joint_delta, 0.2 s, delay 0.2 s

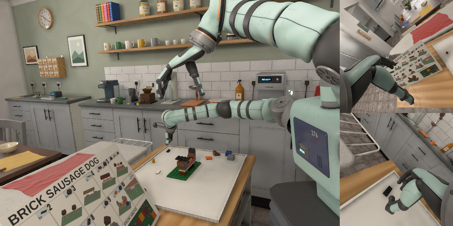R joints 65 69 -59 53 85 -96 135, 566 -605 904, 16 6 -99, -19 -98 -9, 24, tips 13 14 91, 13 65 92, 5 36 62. L joints 138 61 -83 92 134 -107 96, 486 107 1300, 0 0 -100, -100 0 0, 81, tips 13 10 103, 18 -89 104, 3 -90 105. Torso joints 235. Base. Camera 494 699 1385, 4 -97 -22, -100 -3 -6

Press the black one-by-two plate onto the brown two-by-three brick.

R522450498394493492513501t500499500i500500500m500500500 L501500500500501500501500 B500500500
